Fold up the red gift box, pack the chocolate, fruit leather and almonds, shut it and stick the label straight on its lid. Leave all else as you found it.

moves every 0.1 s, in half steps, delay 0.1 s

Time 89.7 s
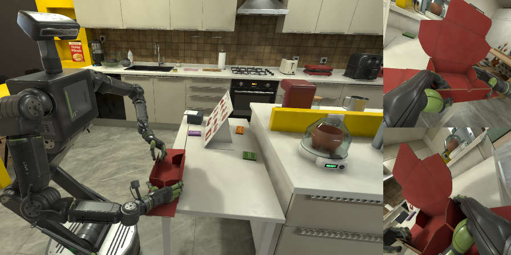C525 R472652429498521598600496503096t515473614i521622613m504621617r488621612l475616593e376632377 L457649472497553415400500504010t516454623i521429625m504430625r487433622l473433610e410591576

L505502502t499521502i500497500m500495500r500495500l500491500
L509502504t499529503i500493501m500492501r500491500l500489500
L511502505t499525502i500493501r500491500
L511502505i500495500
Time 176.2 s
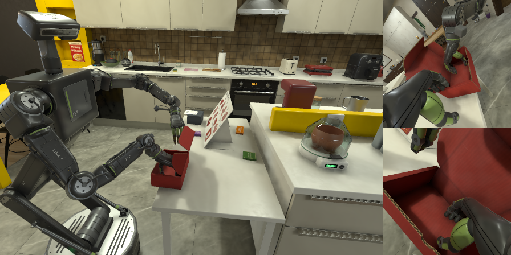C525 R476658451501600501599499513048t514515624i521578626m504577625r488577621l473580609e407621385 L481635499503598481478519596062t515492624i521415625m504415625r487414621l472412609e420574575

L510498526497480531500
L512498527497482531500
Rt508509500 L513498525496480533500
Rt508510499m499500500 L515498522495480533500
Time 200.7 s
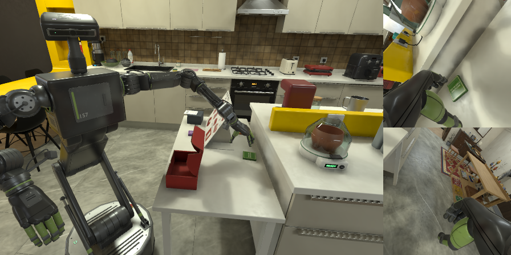C525 R404626348500600500586500449033t515523624i521571625m504571625r488572621l473574609e307583360 L573638496506597525403499525093t515507625i521399626m504399625r487399622l473402606e494559538

hold
hold
hold
hold
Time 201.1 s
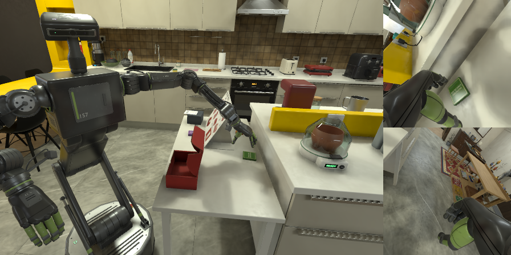C525 R404626348500600500586500449033t515523624i521571625m504571625r488572621l473574609e306583360 L575639496506597525403500525093t515507625i521399626m504399625r487399622l473402606e496560535

hold
L498498499
L499498497
L498498499
hold
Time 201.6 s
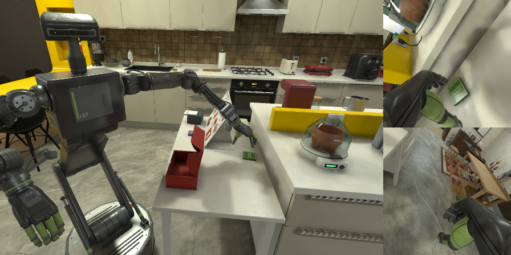C525 R404626348500600500586500449033t515523624i521571625m504571625r488572621l473574609e307583360 L575639495506597525403500525093t515507625i521399626m504399625r487399622l473402606e496560535

hold
L510516502
L523536503
L536554503
L542562503501500498500
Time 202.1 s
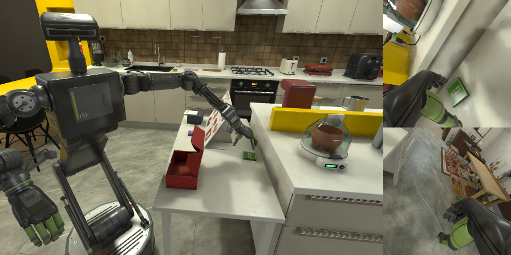C525 R404626348500600500586500449033t515523624i521571625m504571625r488572621l473574609e307583360 L578643496506597525403500525093t515507625i521399626m504399625r487399622l473402606e497562532

L537558501
L527546499
L515528500
L506516501
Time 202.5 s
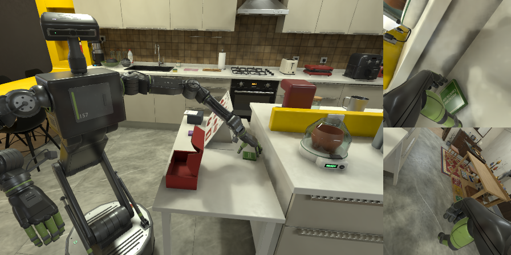C525 R404626348500600500586500449033t515523624i521571625m504571625r488572621l473574609e306583360 L586655496506597525403500525093t515507625i521399626m504399625r487399622l473402606e500571520

hold
hold
hold
hold
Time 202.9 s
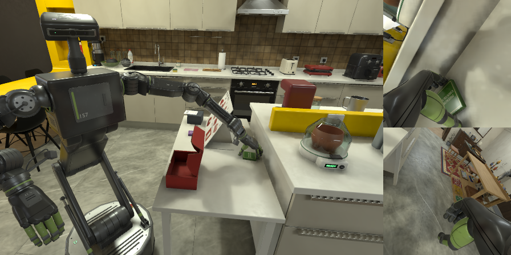C525 R404626348500600500586500449033t515523624i521571625m504571625r488572621l473574609e306583360 L587658496507596525403500525093t515507625i521399626m504399625r487399622l473402606e500573517

L497498501t500496500i500502500m500505500r500505500l500505502
hold
Lt500496500i500503500m500505500r500505500l500505502
Lt500497500i500503500m500505500r500505500l499506501
Lt500496500m500505500r500505500l499504500
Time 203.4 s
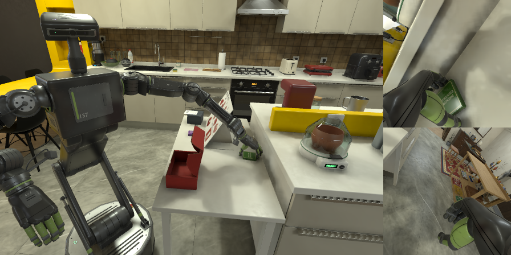C525 R404626348500600500586500449033t515523624i521571625m504571625r488572621l473574609e306583360 L587658496507596526403500525084t515502625i521402626m504404625r487404622l473410609e500573517

Li500502499m500505500r500505500l499502500
Lt500497500i500502500m500505500r500505500l499498499
Lt500497500i500503500m500505500r500505500l499497498
Lt500501500i500504500m501500500r500505500l499497498
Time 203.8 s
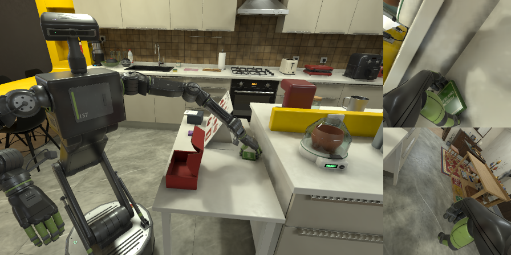C525 R404626348500600500586500449033t515523624i521571625m504571625r488572621l473574609e306583360 L587658496507596526403500525076t515498625i521406626m504410625r487411622l473417611e500573517

Lm500499500r500505500l499492498
Li500503500r500505500
Lt500501500i500504500r500505500
Lr500505500
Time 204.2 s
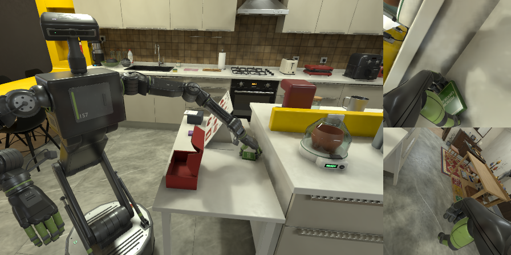C525 R404626348500600500586500449033t515523624i521571625m504571625r488572621l473574609e306583360 L587658496507596526403500525075t515500625i521410626m504410625r487417622l473412609e500573518

Lt500501500i500504500r500500499
Li500504500r500499500
hold
Lt500496501i501500500m500501500r500497500
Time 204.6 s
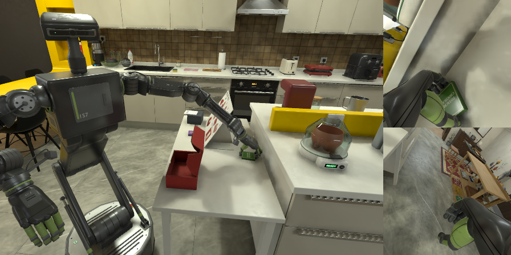C525 R404626348500600500586500449033t515523624i521571625m504571625r488572621l473574609e306583360 L587658496507596525403500525075t515502625i520413626m504410625r487418622l472410609e500573518

Lt500491501i500502500m500502500
Lt500486501i500505500m500504500
Li500507500r500501500
Lt501489500i500508500
Lm500503499r500502500
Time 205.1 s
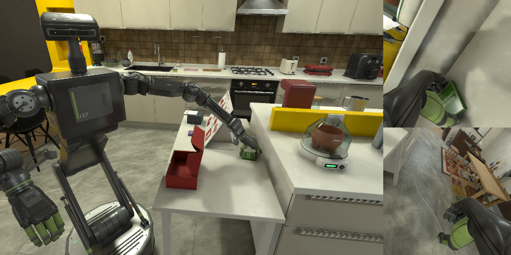C525 R404626348500600500586500449033t515523624i521571625m504571625r488572621l473574609e306583360 L587658496507596526403500525071t515498625i521412625m504411626r487417621l472410609e500573518

Li500509500
hold
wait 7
L497492501
L496486500
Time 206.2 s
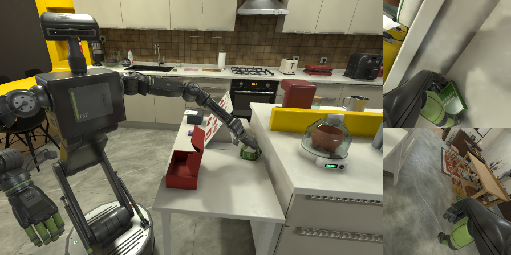C525 R404626348500600500586500449033t515523624i521571625m504571625r488572621l473574609e306583360 L587658496507596525403500525071t515498625i521413625m504412625r487418621l472410609e500573518

L486470503e499468522
L472454503
L459436499
L447426496
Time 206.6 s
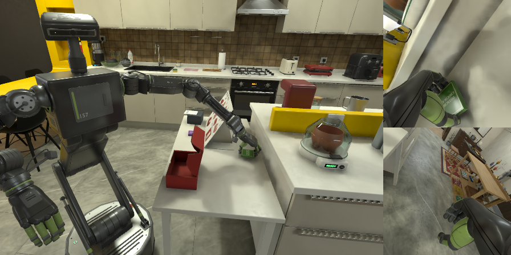C525 R404626348500600500586500449033t515523624i521571625m504571625r488572621l473574609e306583360 L584653496507596525403500525071t515498625i521413625m504412625r487418621l472410609e500567523

L435424494
L425430496499498502500
L418438499499496502500
L414446502500496500500
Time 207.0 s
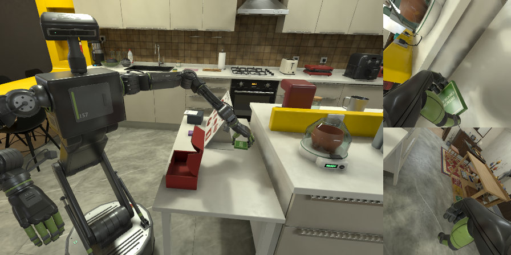C525 R404626348500600500586500449033t515523624i521571625m504571625r488572621l473574609e306583360 L571638495507597525403501524071t515498625i521413625m504412625r487418621l472410609e494559538

L410450502502496501500
L408452506501496503500
L405462509501494503500
L406474511501494503500
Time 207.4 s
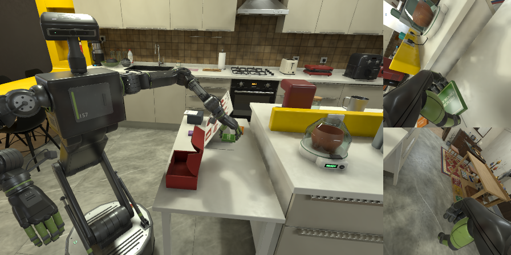C525 R404626348500600500586500449033t515523624i521571625m504571625r488572621l473574609e307583360 L552627495507597525402501521071t515498625i521413625m504412625r487418621l472410609e486559551

L418486512499496502500
L436494511500496500500
L462498507
hold
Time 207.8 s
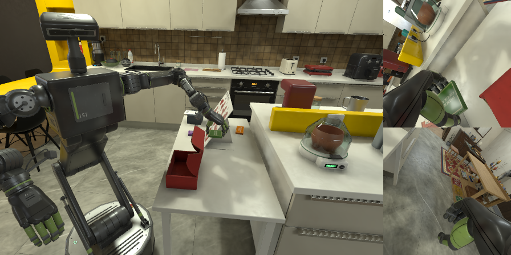C525 R404626348500600500586500449033t515523624i521571625m504571625r488572621l473574609e307583360 L535624498506597525402501518071t515498625i521413625m504412625r487418621l472410609e479561559

L500498500501500503500
L500498500
hold
B499500500
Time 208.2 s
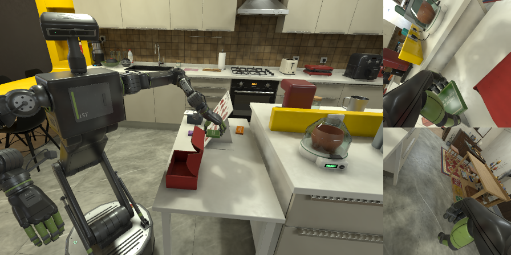C525 R404626348500600500586500449033t515523624i521571625m504571625r488572621l473574609e307583360 L533624498505597526402500517071t515498625i521413625m504412625r487418621l472410609e479561560

B491496503
B477491508
B463485513
B456482515
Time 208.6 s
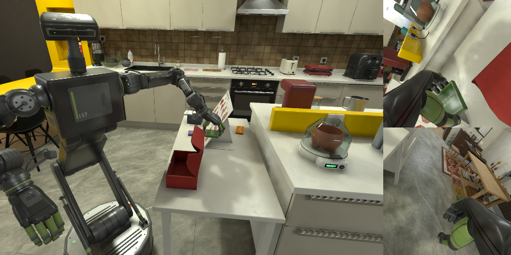C525 R403626350499600501587501450033t515523624i521571625m504571625r488572621l473574609e303583361 L530625500504596526401499516071t515498625i521413625m504412625r487418621l472410609e474561563

B458483515
B469488511
B485494505
hold
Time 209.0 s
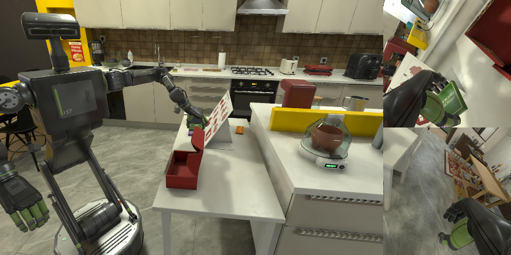C525 R387625358501600500589499454033t515523624i521571625m504571625r488572621l473574609e291583364 L508622514504597525401501512071t515498625i521413625m504412625r487418621l472410609e452561573

hold
hold
hold
hold
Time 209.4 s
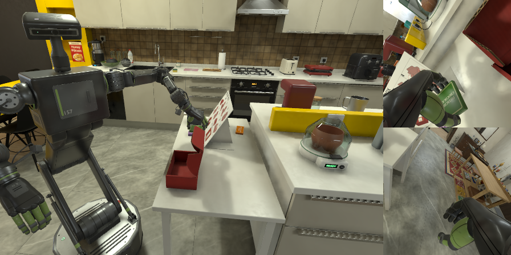C525 R389626357500600501589501454033t515523624i521571625m504571625r488572621l473574609e290584364 L510624513503596526401500512071t515498625i521413625m504412625r487418621l472410609e452561572

hold
Lt501489501i499508500m501502501
hold
hold
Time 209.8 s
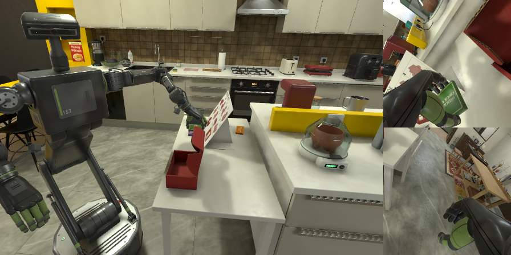C525 R388626358500600500589500454033t515523624i521571625m504571625r488572621l473574609e290583364 L509623514504597526401500512071t515498625i521413625m504412625r487418621l472410609e452561573

L478500490
L452504481
L428506471500498500500
L416510461
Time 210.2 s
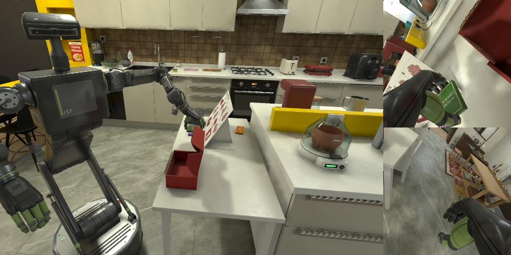C525 R388626358500600500589500454033t515523624i521571625m504571625r488572621l473574609e290583364 L503625511504597526401500512071t516498625i521413625m504412626r487418621l472410609e452561572

L417512451
L424514443501498503500
L434514436
L443516429500498500500e569492408
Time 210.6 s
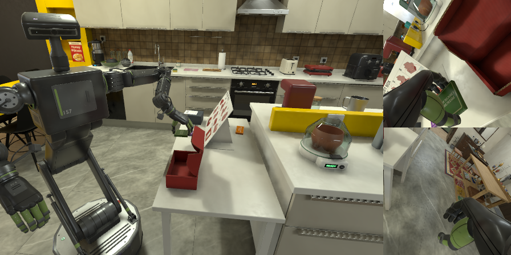C525 R388626358500600500589500454033t515523624i521571625m504571625r488572621l473574609e290583364 L487627501503597526401500511071t516498625i521413625m504412626r487418621l472410609e459560566

L461516420e564492388
L478516410e558496381
L495518406e545502387
L507516409e532504396
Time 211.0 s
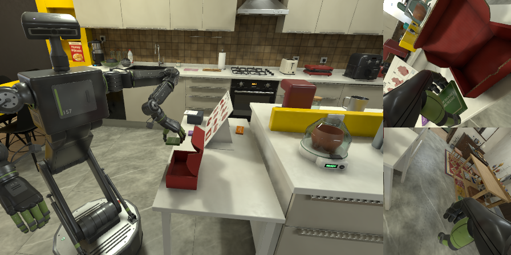C525 R388626358500600500589500454033t515523624i521571625m504571625r488572621l473574609e290583364 L479631484503597526400500510071t516498625i521413625m504412626r487418621l472410609e473559543

L513514425
L515510445
L510504472
hold
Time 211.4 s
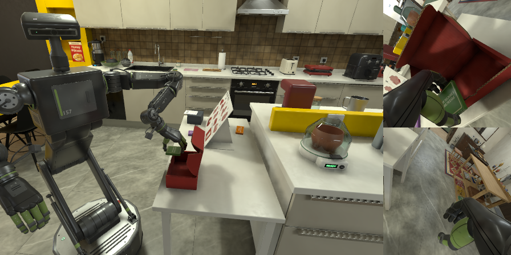C525 R388626357500600501589500454033t515523624i521571625m504571625r488572621l473574609e290583364 L481635467502596526400500510071t516498625i521413625m504412626r487418621l472410609e478560525

hold
L499498502
L503500499
L519508495
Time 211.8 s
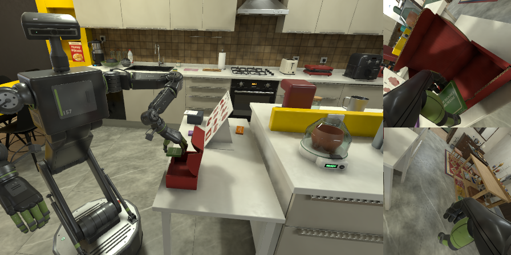C525 R388626357500600500589500454033t515523624i521571625m504571625r488572621l473574609e290583364 L482635466502597526400500510071t516498625i521413625m504412626r487418621l472410609e478561524

L540520493
L551540494500502500500
L548560495e501518487
L531572498
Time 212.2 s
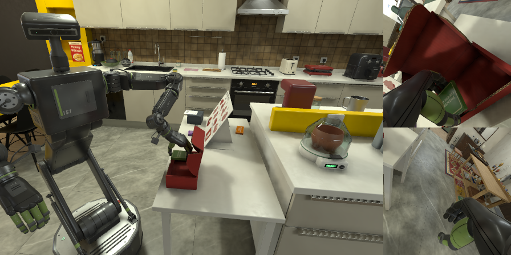C525 R388626357500600501589500454033t515523624i521571625m504571625r488572621l473574609e290583364 L489640464502597526401500510071t516498625i521413625m504412626r487418621l472410609e478563523

L511586509t504483501i500505500m499502499
L500594520m499502499r500501500
L510502502498500499500t514476504
hold
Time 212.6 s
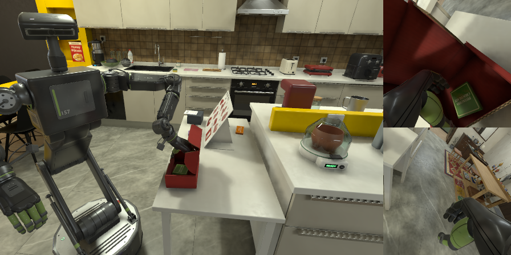C525 R387626357500600501589500454033t515523624i521571625m504571625r488572621l473574609e290584364 L493644461497597526401494510076t501509621i520420626m504415625r487418621l472410609e478564521

Lt510483501i500502500m500502500r500502500
Lt503490499i500506499m500506500
Lt502491499i500508499m500508500
Lt501491498i500509499m500509499r500502500
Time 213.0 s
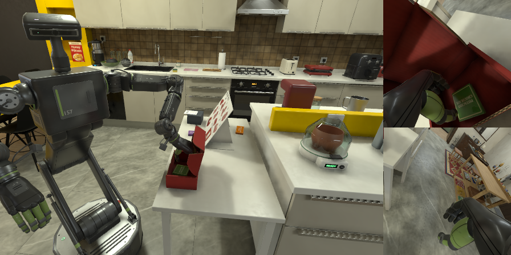C525 R388626357500600501589500454033t515523624i521571625m504571625r488572621l473574609e290583364 L494645461498597525401495511045t515482624i520425625m504419625r487420621l472410609e478564521

Lt501492498i500508499m500508499
Lt499499501i501502501m500504501r500505500l500505500
Lt499501501i501501501m500503501r500505500
Lt499501501i500502501m500504501r500505500l500504500
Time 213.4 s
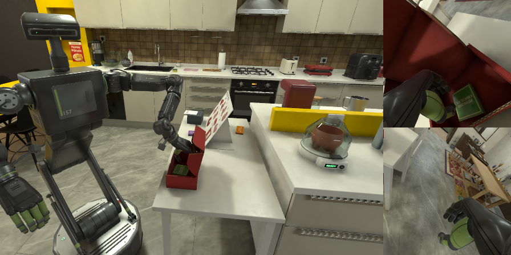C525 R388626357500600501589500454033t515523624i521571625m504571625r488572621l473574609e290584364 L494645461499597525401496511031t515475624i521432625m504428625r487424621l473413609e478564521

L499498502t500498500i500504500m500505500r500505500l500505500
Lt500497500i500505500m500505500r500505500l500506500
Li500505500m500506500r500505500l500505500
Lt500497500i500505500m500505500r500505500l500505500
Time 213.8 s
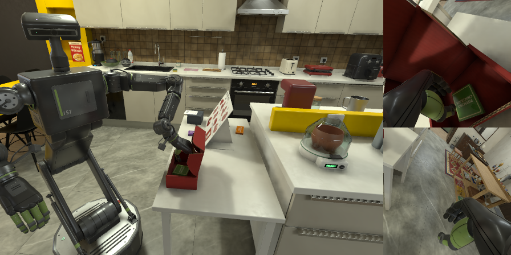C525 R388626357500600501589500454033t515523624i521571625m504571625r488572621l473574609e290583364 L494645461499597525401496511024t515474624i521436625m504434625r487431621l473420609e478564521

Lt500497500i500505500m500506500r500505500l500505500
Lt500497500i500505500m500506500r500505500l500505500
Lt500497500i500505500m500506500r500505500l500505500
Lt500497500i500505500m500506500r500505500l500505500
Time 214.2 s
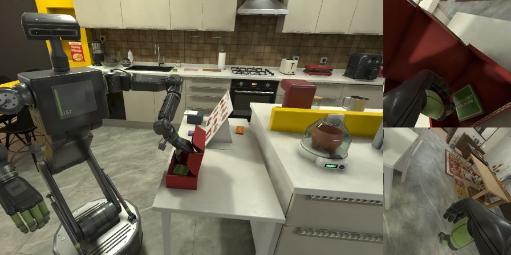C525 R388626357500600501589500454033t515523624i521571625m504571625r488572621l473574609e290583364 L494645461499597525401496511015t515471624i521442626m504440626r487436621l473425609e478564521

Lt500496500i500506500m500506500r500505500l500505500
Lt500496500m500506500r500505500l500505500
Lt500496500r500505500l500505500
Lt500502500i500494500m500489499r500494500
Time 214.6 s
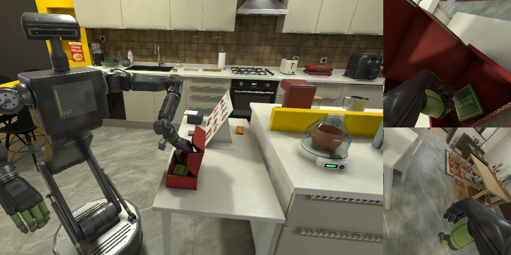C525 R388626357500600501589500454033t515523624i521571625m504571625r488572621l473574609e290583364 L494645461499597525401496511004t515467624i521448626m504448626r487443622l472432609e478564521

L496504500496504498500t500515500i500478500m500474502r500484500l500490500
L491510500493506497500m500479500
L486516503489510495500i500485499r500490500
L485518500485512495500r500495500
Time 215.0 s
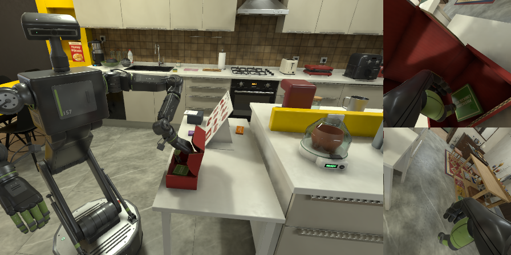C525 R388626357500600501589500454033t515523624i521571625m504571625r488572621l473574609e290583364 L493646461501598521401498514036t515479624i521429626m504427626r487429622l472425609e478566523

L485522500488514497500i500498500r500497500
L487524499493514497500
L492524499496512498500
L496518498498510499500
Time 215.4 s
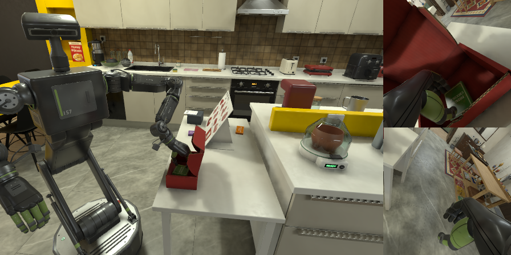C525 R388626357500600500589500454033t515523624i521571625m504571625r488572621l473574609e290583364 L491651460505599514403502523040t515481624i521426625m504426625r487426622l472424609e477568526

L497510501
hold
hold
hold
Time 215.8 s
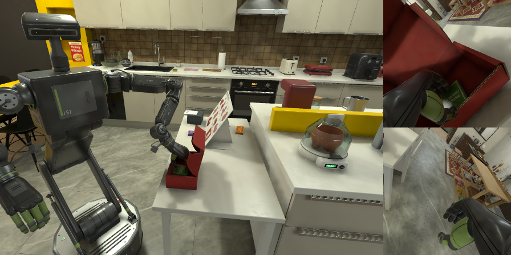C525 R388626357500600501589500454033t515523624i521571625m504571625r488572621l473574609e290584364 L490654460506599513404502527040t515481624i521426625m504426625r487426622l472424609e477569526

hold
Lt499500500
L499500502
L499502502
L499502502
L499502502t501500500
L503502508499496502500
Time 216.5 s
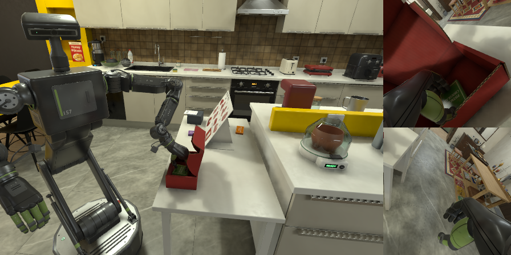C525 R388626357500600501589500454033t515523624i521571625m504571625r488572621l473574609e290584364 L490654460506599513404503527040t514481624i521426625m504426625r487426622l472424609e477570526

L509502519499490502500
L514502528501484503500
L514502532501480503500
L511500529501482503500
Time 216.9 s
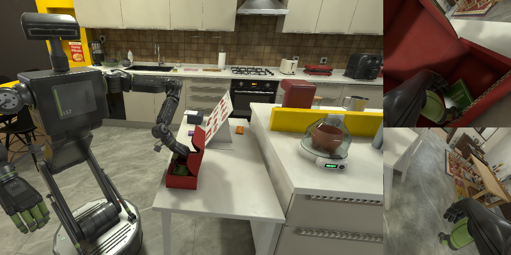C525 R388626357500600501589500454033t515523624i521571625m504571625r488572621l473574609e290584364 L492654463504599513402501519040t515481624i521427625m504426625r487426622l472424609e476570528

L509500524501486503500
L507500518499490502500
hold
Li499499500
